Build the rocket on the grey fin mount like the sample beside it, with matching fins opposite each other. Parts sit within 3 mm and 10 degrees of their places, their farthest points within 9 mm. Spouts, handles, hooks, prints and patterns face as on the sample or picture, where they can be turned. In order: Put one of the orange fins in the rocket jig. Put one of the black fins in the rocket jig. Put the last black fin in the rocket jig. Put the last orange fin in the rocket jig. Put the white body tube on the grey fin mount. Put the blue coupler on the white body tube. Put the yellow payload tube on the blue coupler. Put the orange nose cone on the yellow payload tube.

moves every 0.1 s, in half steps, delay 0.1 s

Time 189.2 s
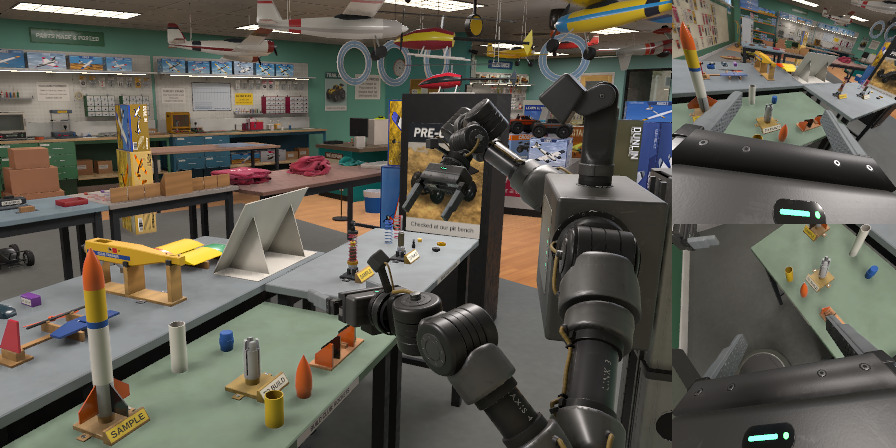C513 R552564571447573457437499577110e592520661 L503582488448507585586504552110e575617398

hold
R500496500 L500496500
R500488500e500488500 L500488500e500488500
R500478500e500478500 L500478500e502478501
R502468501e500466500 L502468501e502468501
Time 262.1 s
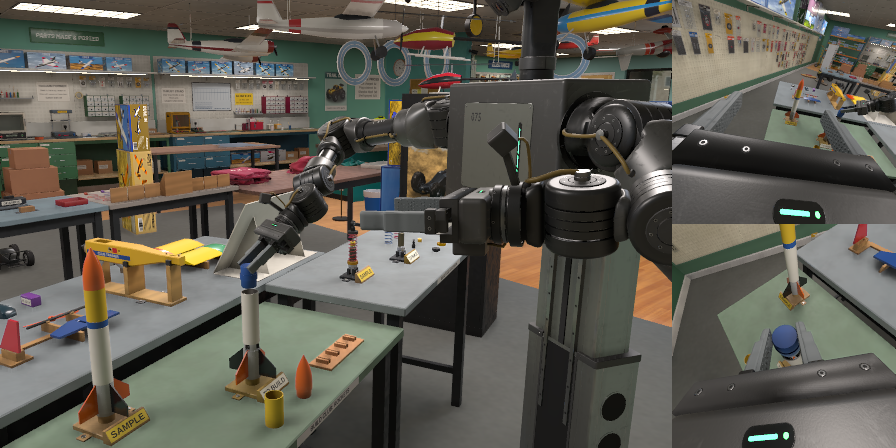C513 R449592554436559451439500579033e503526648 L514532414409507540540504591110e624567382

hold
hold
hold
R501510503
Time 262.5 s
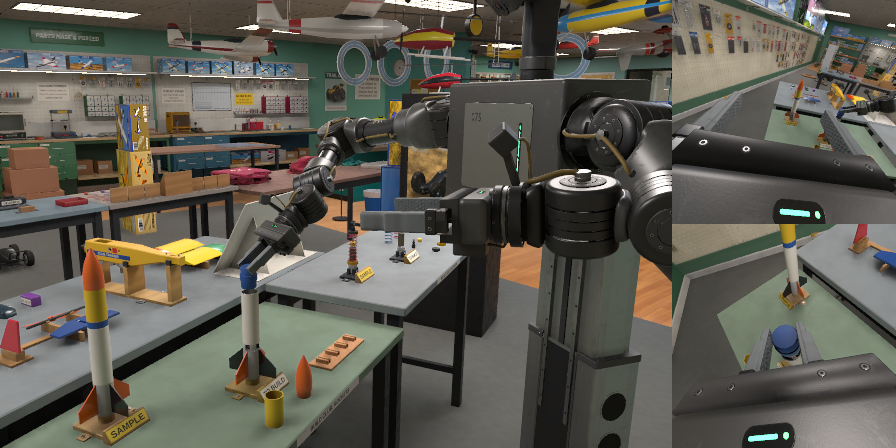C513 R449593554436559451439500579033e503526648 L514532414409507540540504591110e624567382

R501520503
R502524501
R500526500
R500528500
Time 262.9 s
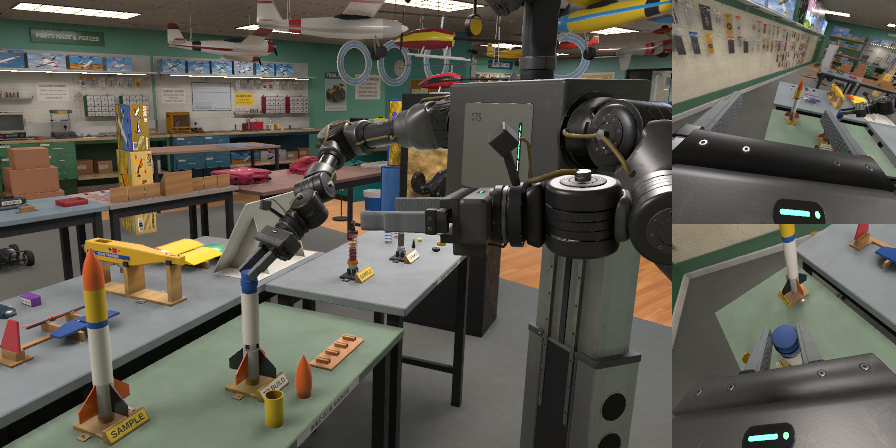C513 R450597554436559451439500579033e503528648 L514532414409507540540504591110e624567382

R502532501501500498500
R500532500e493512489
R500530500e493510489
R502530501
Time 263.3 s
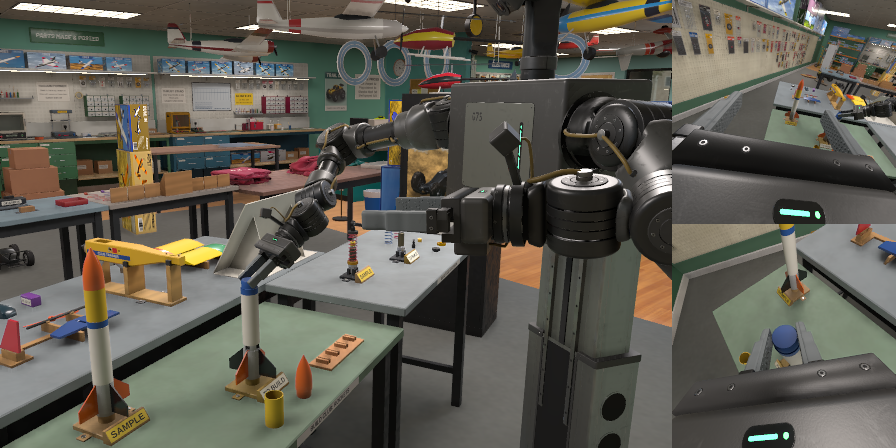C513 R450601554436559451439500579033e502531647 L515531414409507540540504591110e624567382

hold
hold
hold
hold
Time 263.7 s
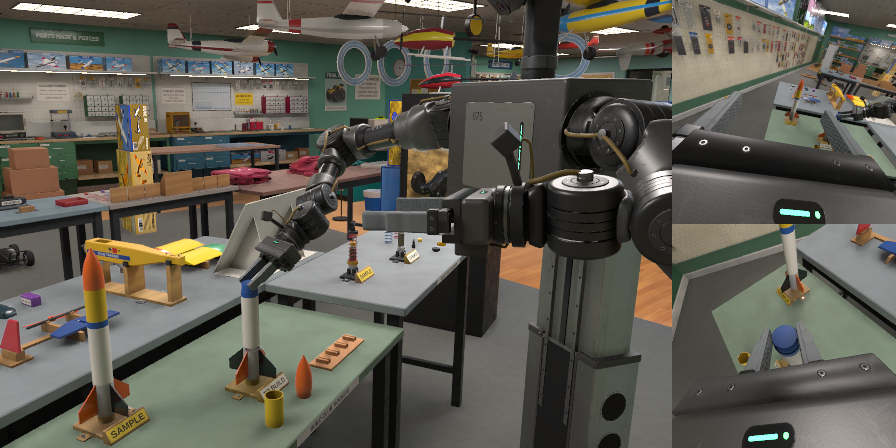C513 R450602554435558451439500579033e502532646 L515532414409507540540504591110e624567382

R501526503
R499534502504500495500
R499540502504500493500
R499538502
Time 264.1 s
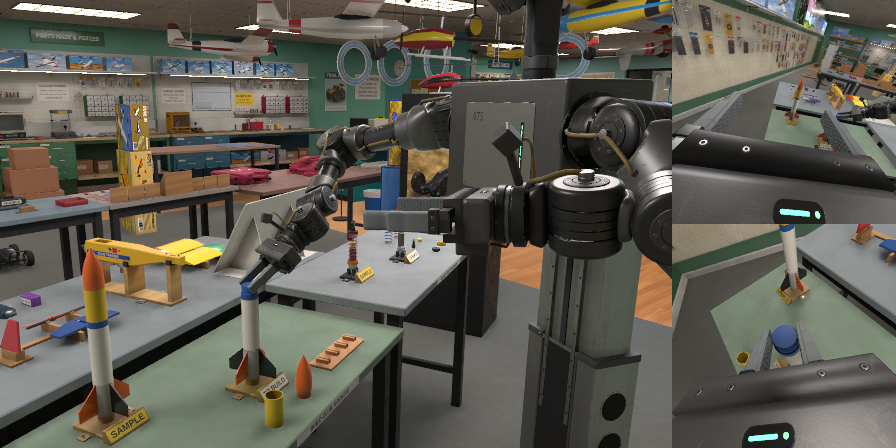C513 R450604553435559451439500580033e502533646 L515531414409507540540504591110e624567382

R501534503504498493500
hold
hold
hold
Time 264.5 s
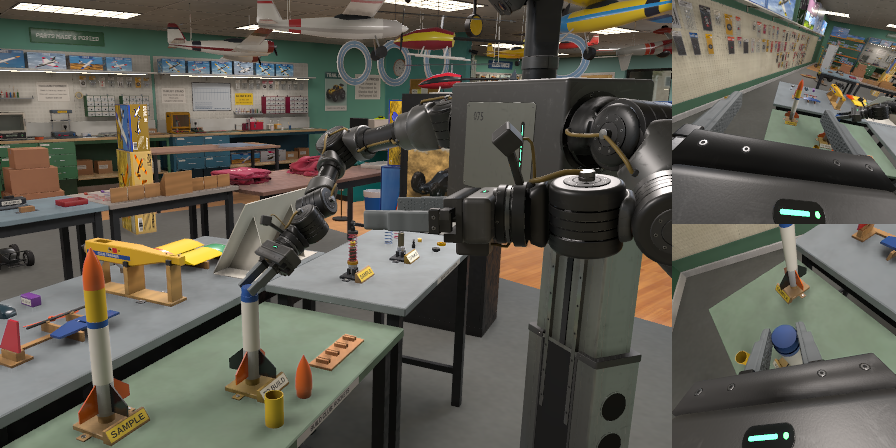C513 R450605553436559451439499579033e502533645 L515531414409507540540504591110e624567382

R501526504502500494500
R503524505
R503516505501500496500
R501508503
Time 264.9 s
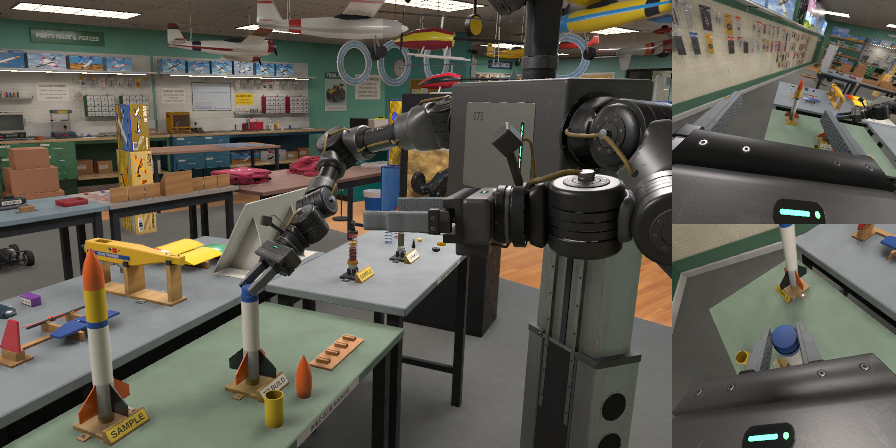C513 R450605554436559451439500579033e502533645 L515532414409507540540504591110e624567382

R499504502501498496500
R501502503501498498531
R502502501
R502502501
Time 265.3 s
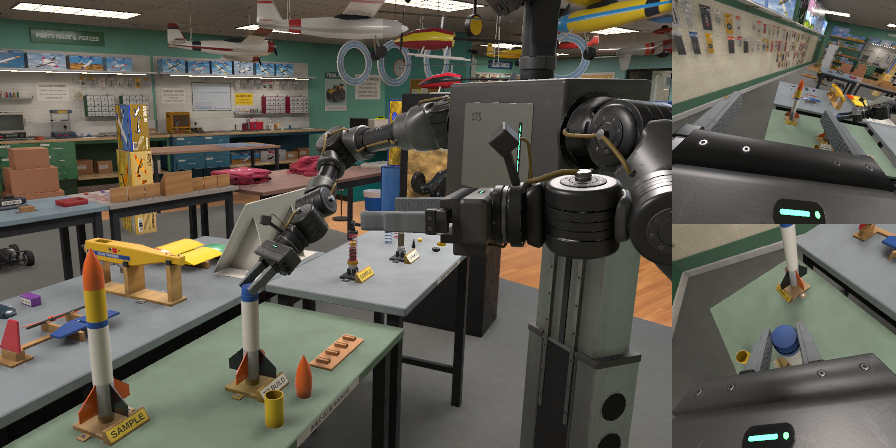C513 R450605554436559450439500579033e502533646 L514532414409507540540504591110e624567382

hold
hold
hold
hold
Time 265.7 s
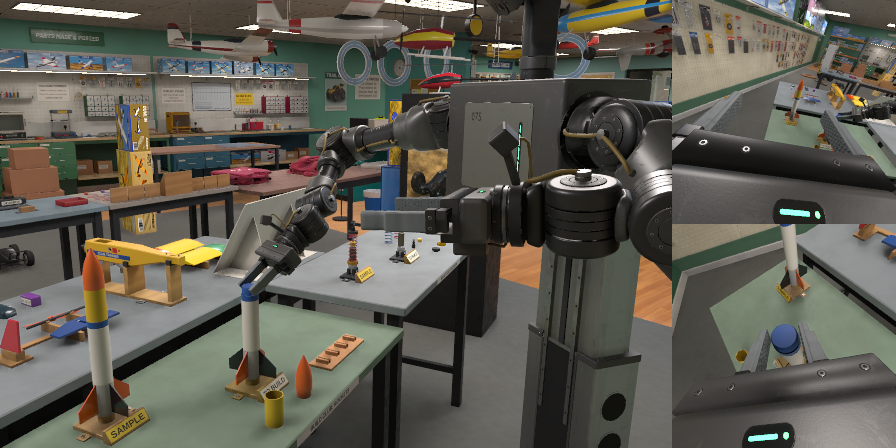C513 R450605554437559451439500579047e502533646 L514532414409507540540504591110e624567382

hold
hold
hold
R513500511
R532500524
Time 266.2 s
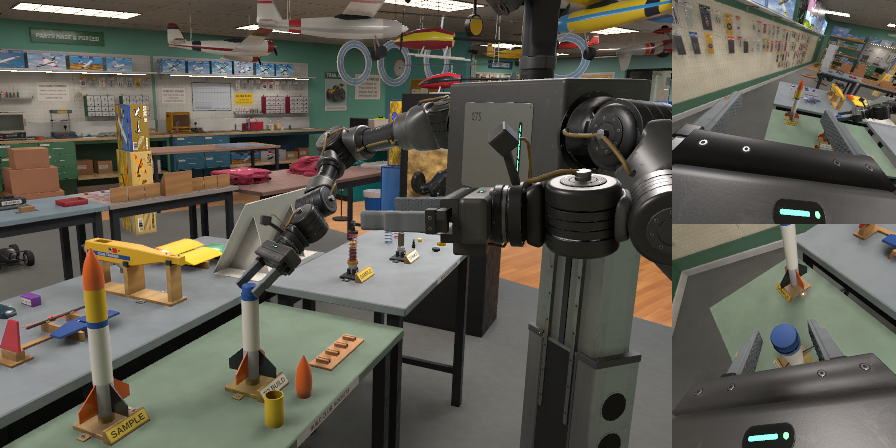C513 R450605554437560451439500579064e502533646 L514532414409507540540504591110e624567382

R552502539
R567504546501500498500
R571524526507494492500
R566544497514488484500e493498496
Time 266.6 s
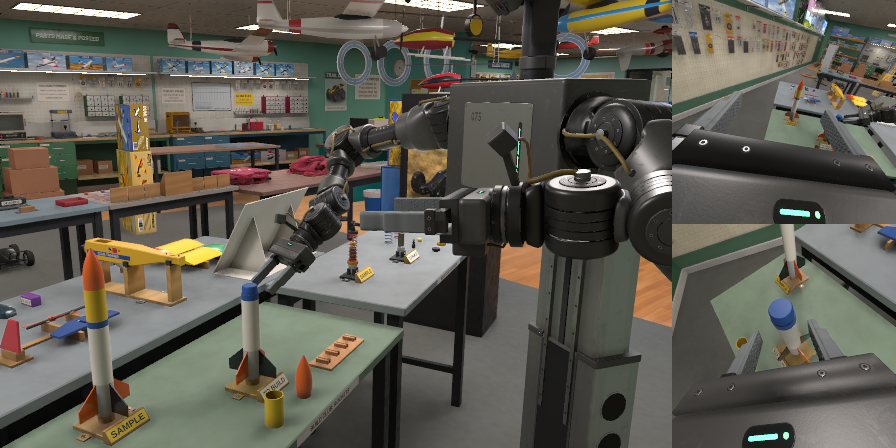C513 R460606561437560451439500579064e510532653 L514532414409507540540504591110e624567382

R547558467518486479500
R526562448521484475500
R518564441523484476500
R518562441522482478500
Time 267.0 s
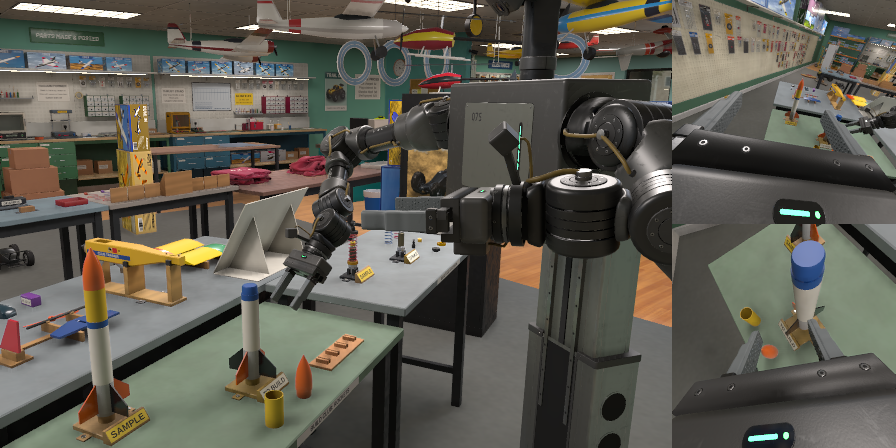C513 R471617556451574453431500572064e503534647 L514532414409507540540504591110e624567382

R518560441524482479500
R517560443524484479500
R515560442526484479500e438508378
R514562441525484481500e447512368
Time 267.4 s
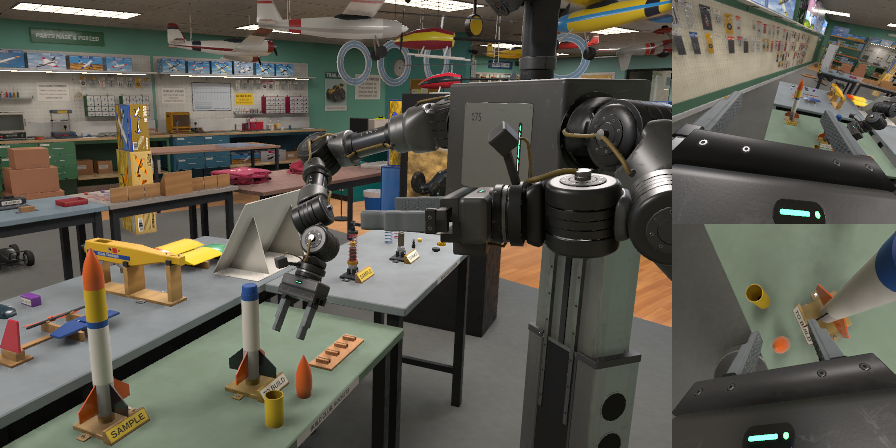C513 R474630543469587462422500563064e489537626 L514531414409507540540504591110e624567382

R509556442524486485500e463518380
R507552448520488486500e477522393
R499540460511492491500
R494528475506496496500
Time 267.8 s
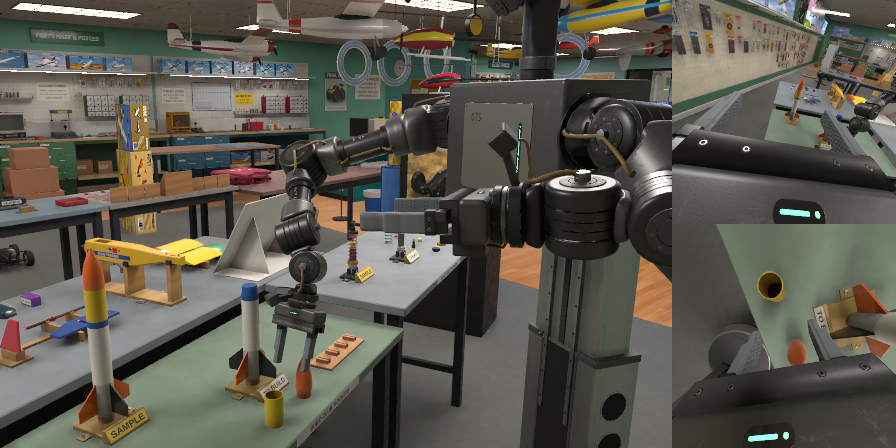C513 R476643531484596475416500554064e480540600 L514532414409507540540504592110e624567382

R496516488
R496508492
hold
hold
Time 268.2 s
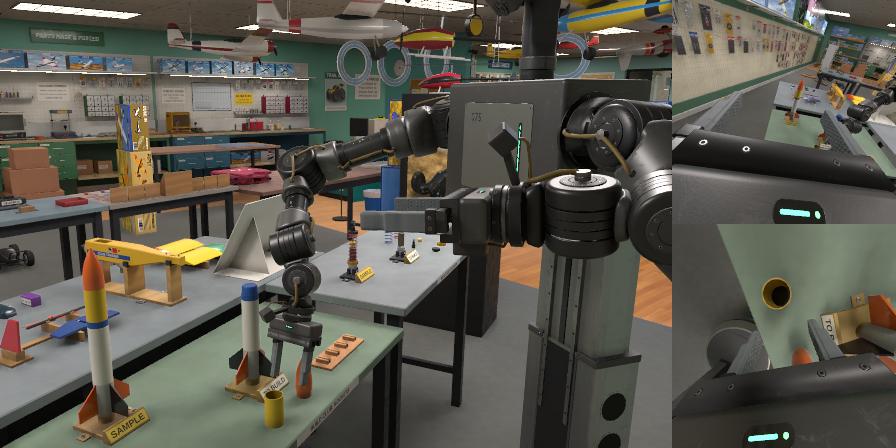C513 R475647527487597478415501553064e480543593 L514532414409507540540504591110e624567382

hold
R492510491
R487520481
R484528473
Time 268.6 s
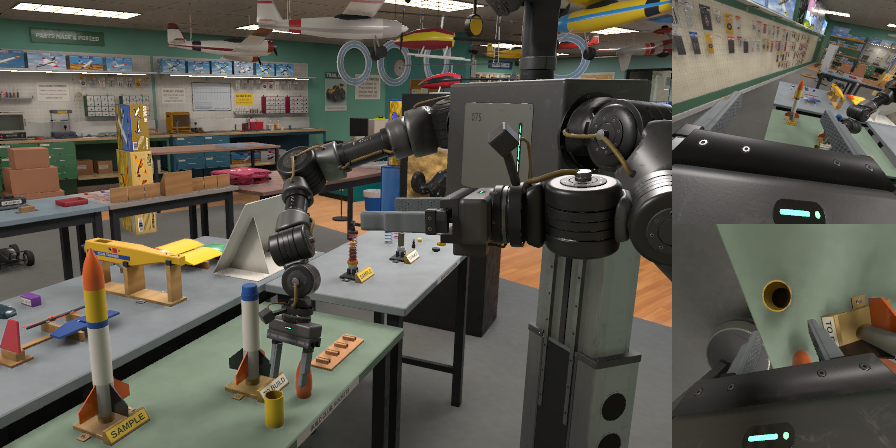C513 R475648526487597478415501553064e480543592 L514532414409507540540504591110e624567382

R481530468
R481530468
R481528470
R484524478
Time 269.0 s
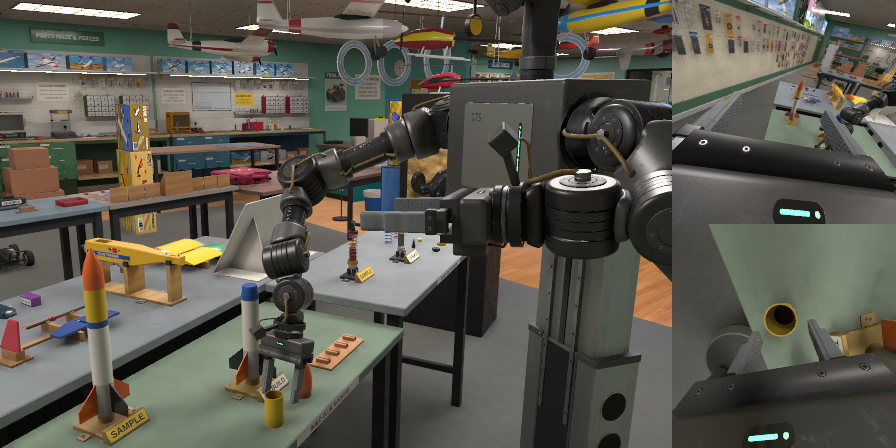C513 R471654520487597478415501553064e481548584 L514532414409507540540504591110e624567382

R489520482
R493510489
hold
hold
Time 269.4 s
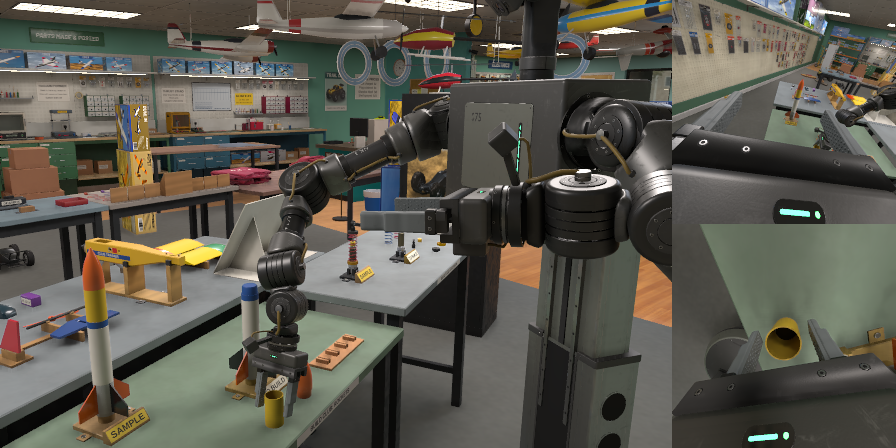C513 R468658516487597478415501553064e482551579 L514532414409507540540504591110e624567382

R502500501500500500473
hold
R500500500
hold
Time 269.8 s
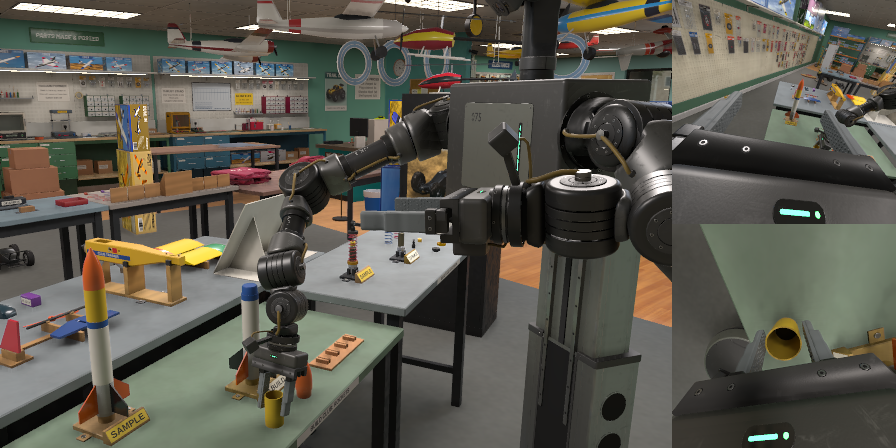C513 R468658516487597478415501553043e482551579 L514532414409507540540504591110e624567382

hold
hold
R499480502
R499454504
R495428509500504500500
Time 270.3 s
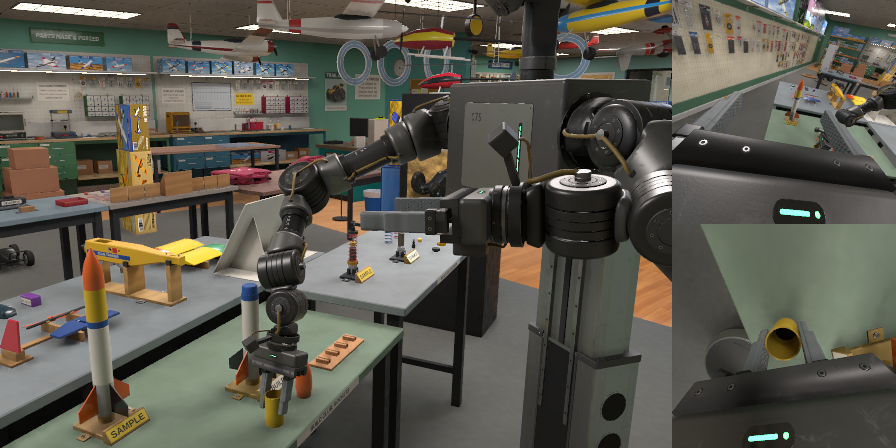C513 R468657516487597478415501553038e482550580 L514532414409507540540504591110e624567382

R492410518502506501500
R487400527500508500500
R483398537500512500500
R481400542500514500500e488426549
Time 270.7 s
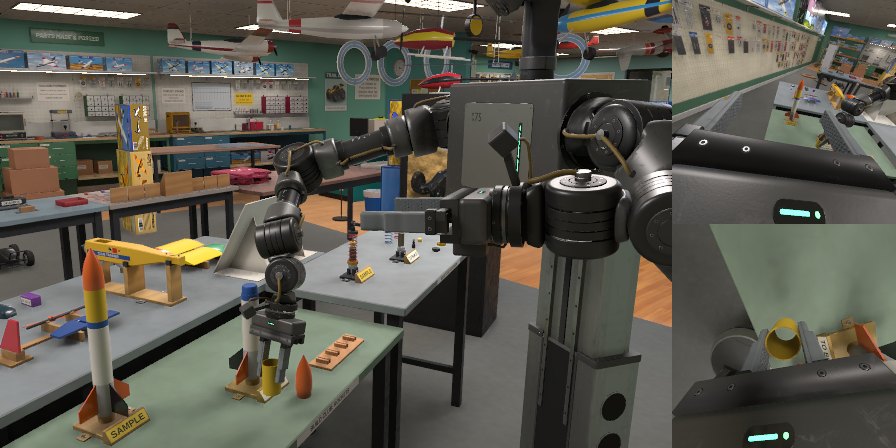C513 R466639519485597478417500556038e478538587 L514532414409507540540504591110e624567382

R480400546501514498500
R480400548501514498500
R478400547501514498500
R477400549501516498500
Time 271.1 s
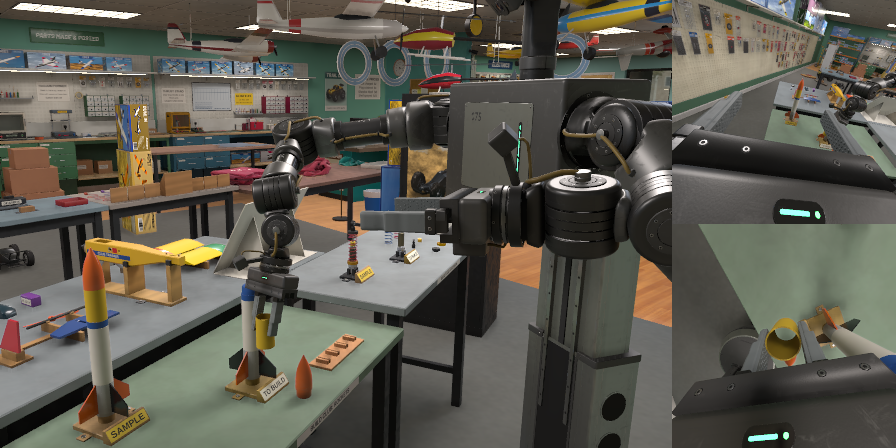C513 R462617529483596480424500565038e476523598 L514532414409507540540504591110e624567382

R476402551500516500500
R474404557500516500500e515430549
R473414561501514498500e519440551
R471440568503514499500e522460554
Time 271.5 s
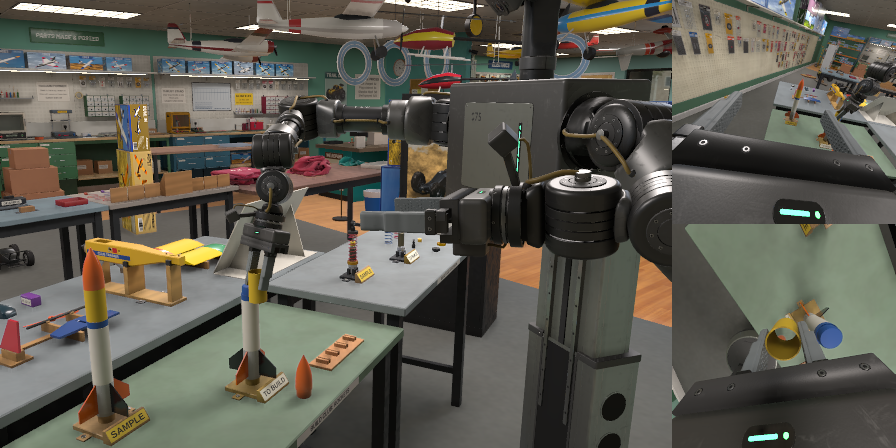C513 R457596540481596481432501573038e478509610 L514532414409507540540504591110e624567382

R467470571500514500500
R476506553500510500500
R487526525
R496526507
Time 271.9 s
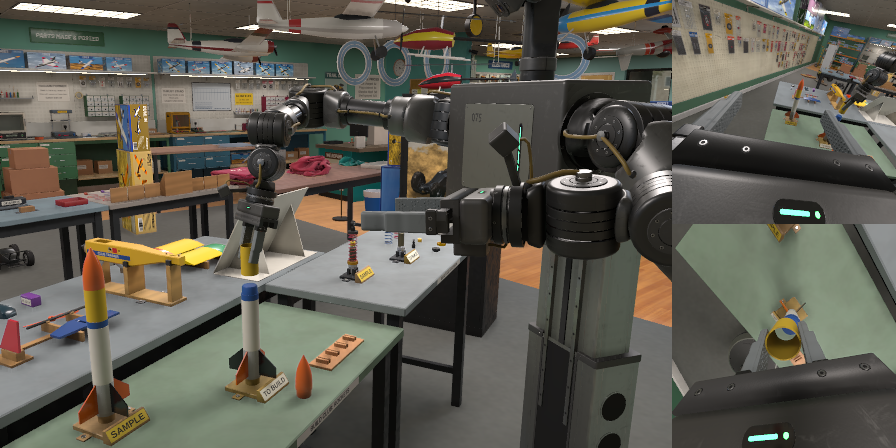C513 R451588554480597483439501579038e483504620 L514532414409507540540504591110e624567382

R498512499
R501504498
R502502501
hold
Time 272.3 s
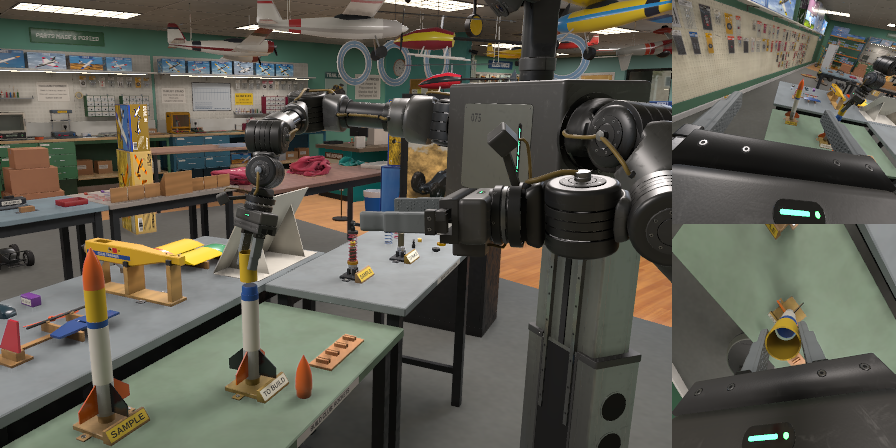C513 R450592554480597484439501579038e483506621 L514532414409507540540504591110e624567382

hold
hold
hold
hold
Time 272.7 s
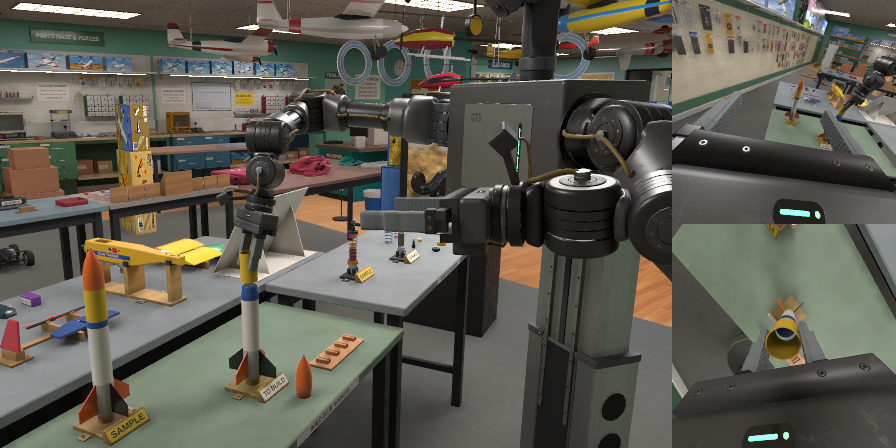C513 R451592555480597484439501579038e483506621 L514532414409507540540504591110e624567382

hold
R500508500
R500516500
R502518501
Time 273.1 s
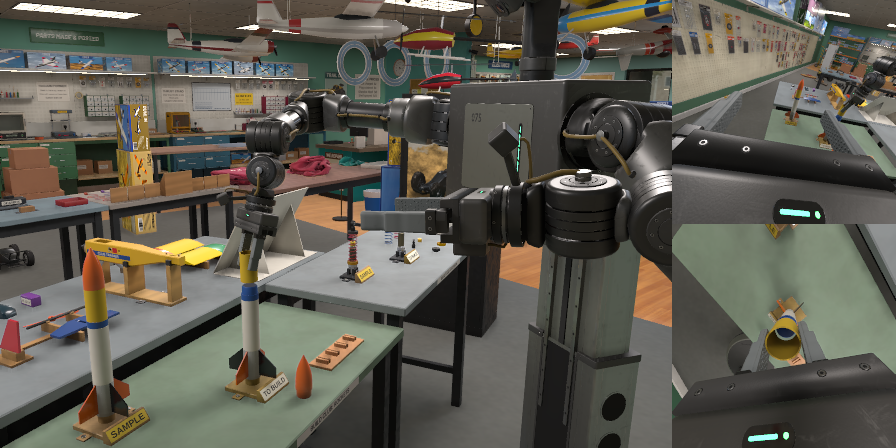C513 R451593554480597484439501579038e483507621 L514532414409507540540504591110e624567382

R502516501502500501500
R502516501
R501514498
R500512500
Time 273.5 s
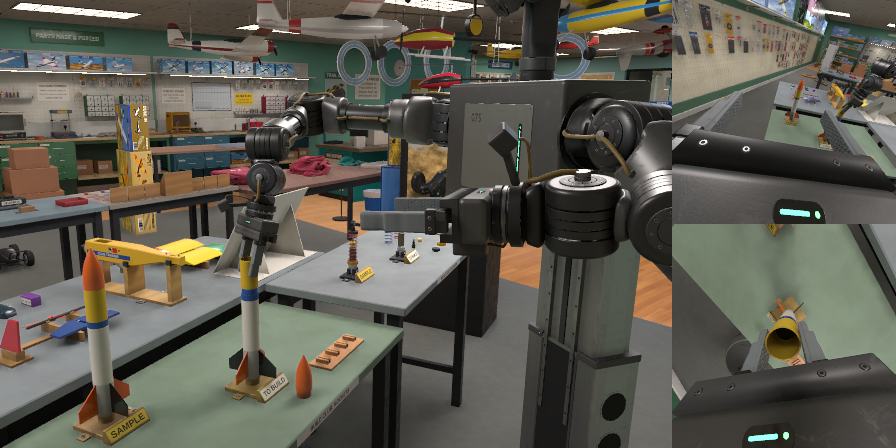C513 R451596554479597484439500579038e482509620 L514532414409507540540504591110e624567382

hold
hold
R500504500
R500502500500500500525
R500500500
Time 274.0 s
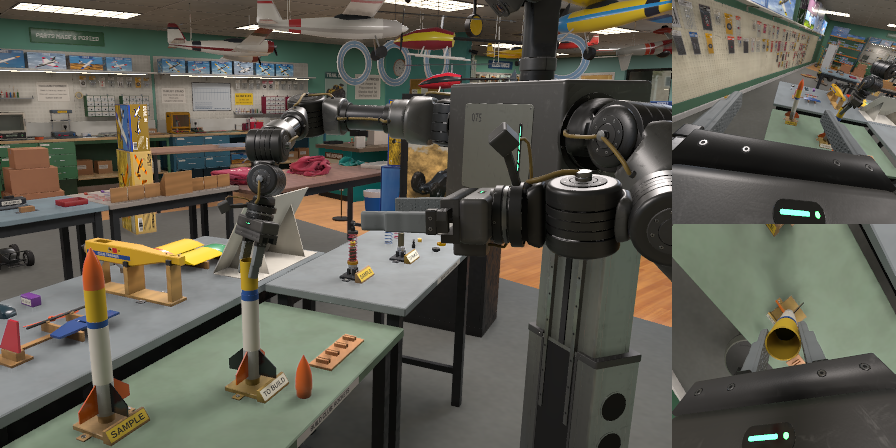C513 R451596554479597484439500579038e482509620 L514532414409507540540504591110e624567382

hold
hold
hold
hold
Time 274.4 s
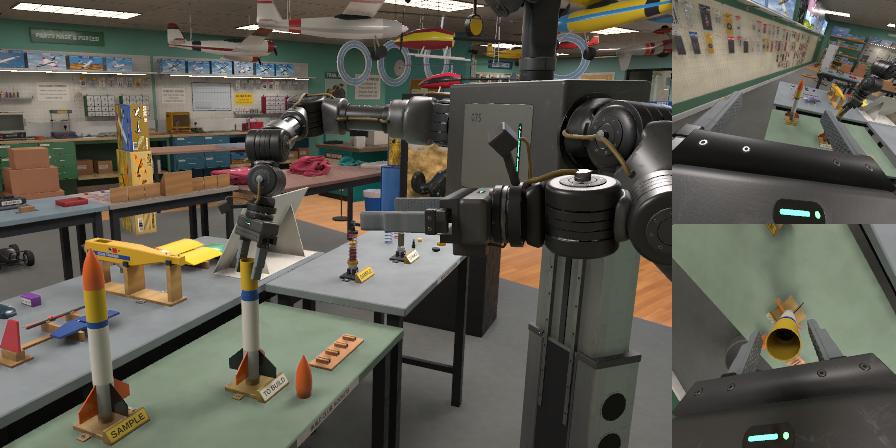C513 R451597554479597484439500579063e482509620 L514532414409507540540504591110e624567382

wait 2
R517500512
R535500527
R557502545
R572506554497498501500
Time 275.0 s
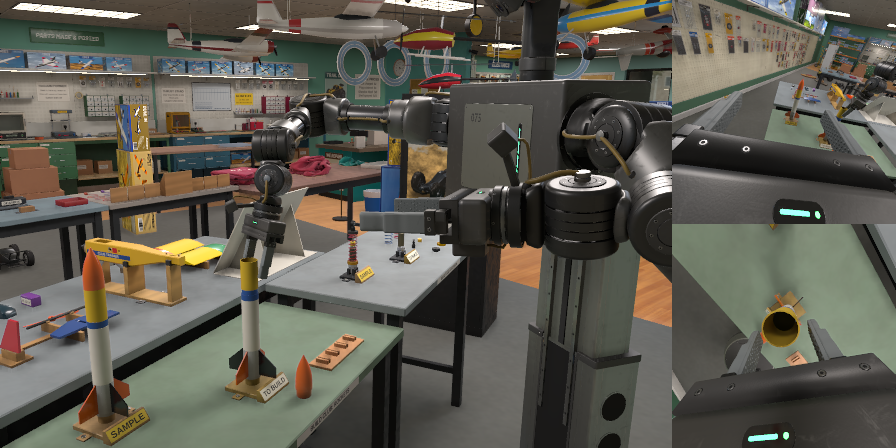C513 R456597558479597484439500579063e484509623 L514532414409507540540504591110e624567382

R576526545491490508500
R567548527486480516500e552538577
R554560508483476520500e554552571
R540562494479476518500e557558562
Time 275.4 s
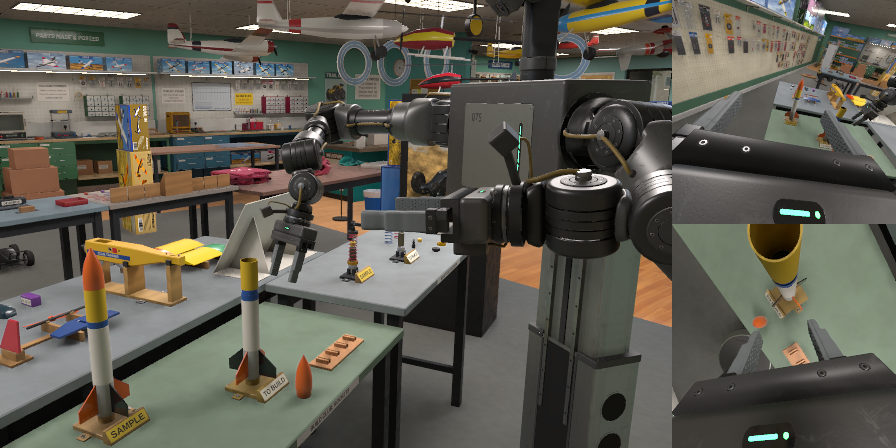C513 R471604566473593475432500573063e493515639 L515531414409507540540504591110e624567382

R532562487477476518500
R529562489477474520500
R527560488477474520500
R527560488475476517500
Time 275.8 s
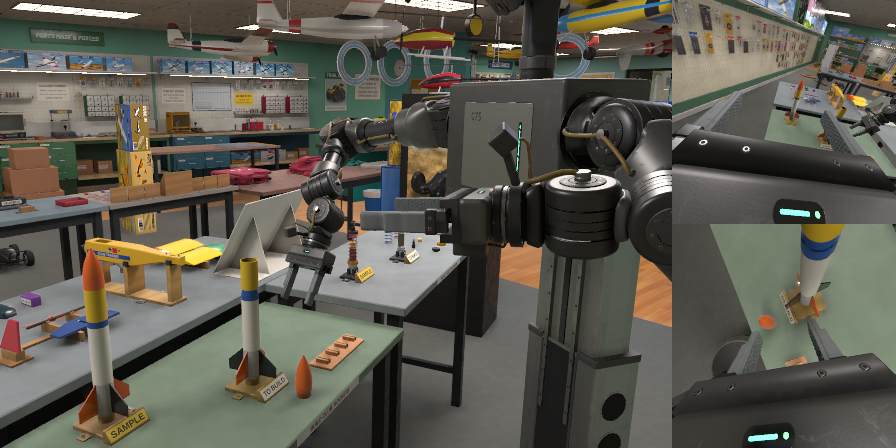C513 R478617564468584456419501559063e505527650 L514532414409507540540504591110e624567382

R528560486473476516500
R529562484473474516500
R526562479474476514500
R522560478477478511500
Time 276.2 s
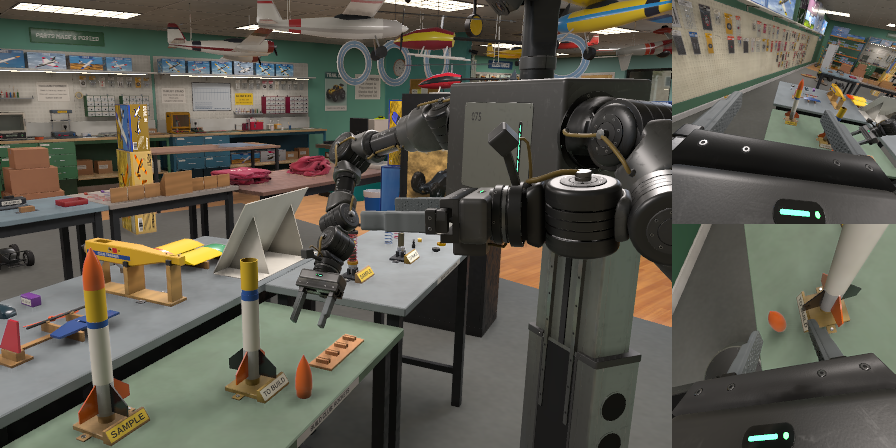C513 R484630561469571436410500544063e511537653 L514532414409507540540504591110e624567382

R515550475483484507500
R504536476490492505500e488536473
R498522482
R497510490
